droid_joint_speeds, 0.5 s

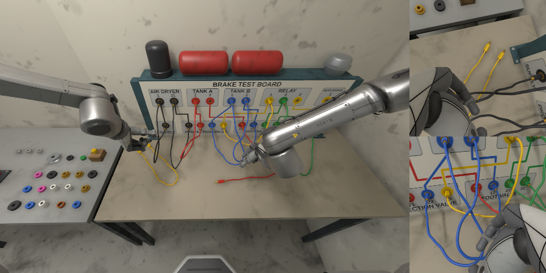R joints 92 59 -116 131 -157 57 -16, 512 -162 152, 15 53 -84, 86 -48 -15, 11, tips 16 31 122, 18 71 124, 7 47 80, -11 43 71. L joints 104 72 -121 118 -103 35 0, 554 200 241, 44 -70 -56, 0 -62 78, 10, tips 17 -32 122, 18 -70 124, 7 -47 80, -11 -43 71. Torso joints 825. Base. Head -1 47. Camera 136 0 703, 68 -1 -73, -1 -100 0

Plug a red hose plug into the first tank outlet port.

[-1.03, 0.17, 0.93, -0.19, -0.19, -0.41, -1.22, 0.89, 0.000, 0.000, 0.000, 0.000, 0.000, 0.000, 0.000, 0.000, 0.000, 0.000, 0.000, 0.000, 0.01, 0.00, -0.01, 0.00, 0.00, -0.01, 0.00, 0.90, 0.000, 0.000, 0.000, 0.000, 0.000, 0.000, 0.000, 0.000, 0.000, 0.000, 0.000, 0.000, 0.001, 0.000, 0.000, 0.000, 0.00, 0.00]
